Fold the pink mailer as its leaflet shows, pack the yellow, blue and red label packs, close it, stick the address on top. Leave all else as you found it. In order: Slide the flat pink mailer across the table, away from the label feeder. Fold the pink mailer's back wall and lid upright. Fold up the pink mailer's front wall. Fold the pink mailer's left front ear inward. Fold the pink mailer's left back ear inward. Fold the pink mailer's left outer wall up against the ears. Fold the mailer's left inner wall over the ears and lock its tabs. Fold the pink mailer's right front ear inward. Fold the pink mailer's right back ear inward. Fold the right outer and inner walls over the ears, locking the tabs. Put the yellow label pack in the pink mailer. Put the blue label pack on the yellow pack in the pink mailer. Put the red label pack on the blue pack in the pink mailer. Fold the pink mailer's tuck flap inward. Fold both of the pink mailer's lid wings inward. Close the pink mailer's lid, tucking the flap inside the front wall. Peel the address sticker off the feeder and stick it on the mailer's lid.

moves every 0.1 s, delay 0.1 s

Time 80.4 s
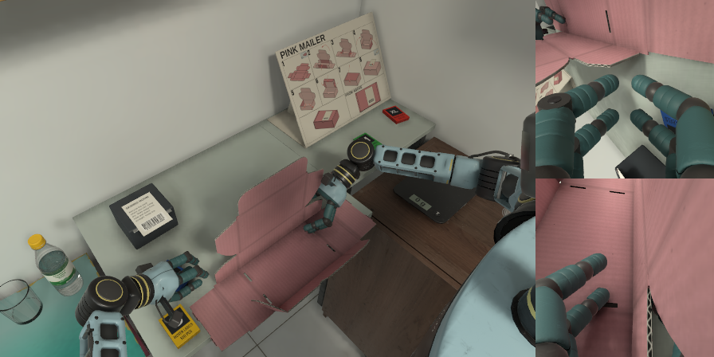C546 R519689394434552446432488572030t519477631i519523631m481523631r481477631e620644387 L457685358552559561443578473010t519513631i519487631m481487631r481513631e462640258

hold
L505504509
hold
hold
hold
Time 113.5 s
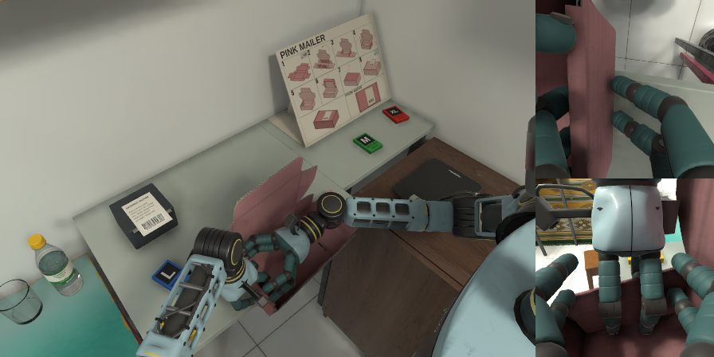C546 R490677350424517437436502577082t519451631i519549631m481550631r481443629e607660375 L485692345515598509430518430012t519496629i519467631m481464631r481494628e460632266

Rr500520503
Rr500521503
R498501501500500500500r500523503 L498501501500500500500
Ri500500501r500524503
Rm500496500r500525502
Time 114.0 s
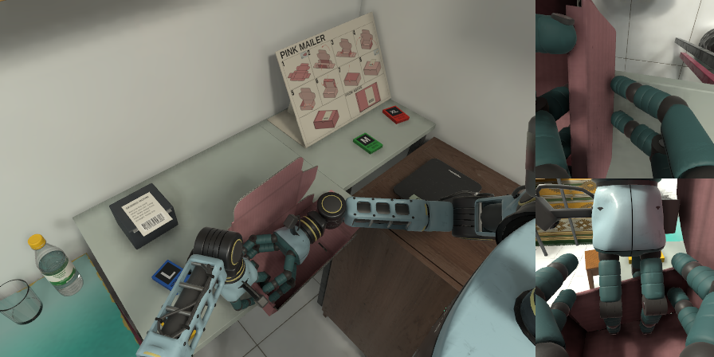C546 R491677350425517436436503577082t519451631i519549631m481551631r481444630e607660375 L485692345515598509430518430013t519496629i519467631m481464631r481494628e460633266

Ri500500501r500524501
Ri500500499 Lm500498500
Ri500500499r500523500 Lr500499500
Rr500523500 L501500500
R497506502506500503500 L502501500499500500500
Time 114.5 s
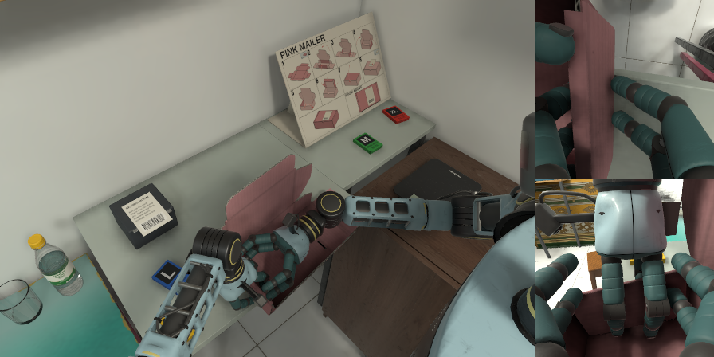C546 R490676350425516436436505576082t519451631i519549631m481548631r481450631e607660375 L484693346515598509430518430014t519496629i519466631m481461631r481495628e460633266

R496508503508500504500 L502502501498500500500
R496509503508501504500m500499500 L502502501
Rr500524500
Rm500502500
Rr500526500
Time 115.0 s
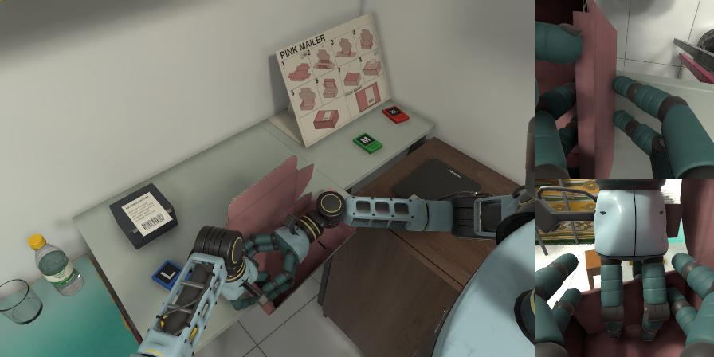C546 R490676350425517436436502576082t519451631i519549631m481546631r481448631e607660375 L485692346515598508431517430014t519497629i519466631m481461631r481496629e460632267

Rm500503500
Rr500527500
R496508503m500503500r500528500 L500502501r500498499
R496504503 L502499503500502500500r500499500
R496500504m500503501r500529500 L503497504t500501500i500499500m500499500r500501500
R497495504 L504494505501503501500t500504500i500496500m500496500r500503500
R498491504m500502500r500530499 L504493505501503501500t500507500i500494500m500494500r500506500
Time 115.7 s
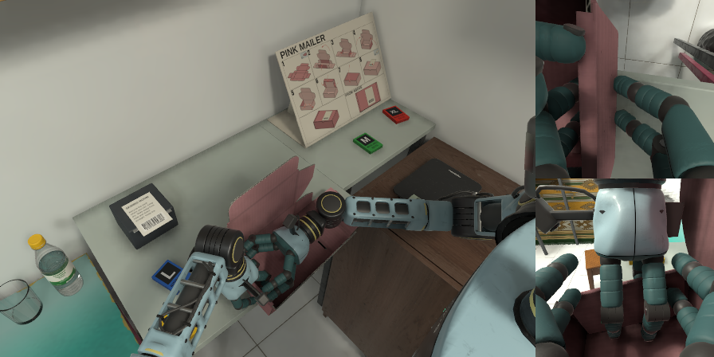C546 R490676350425517436436502577082t519451631i519549631m481550631r481449631e607660375 L485692346515599508430517431017t518499630i519466631m481460631r481498630e460632268

R499488504r500528499 L504493505502503501500t500516500i500496500m500496500r500521499
R501487503m500499500 L504493503502503501500t500521500i500501500m500501500r500523499
R504488503m500498500r500508500 L504494502502503501500t500517501m500506500
R507488503r500491501 L504496501t500508501m500509500r500507500
R508491504r500481501 L504498502501502501500t500501501i500504500m500510500r500500501
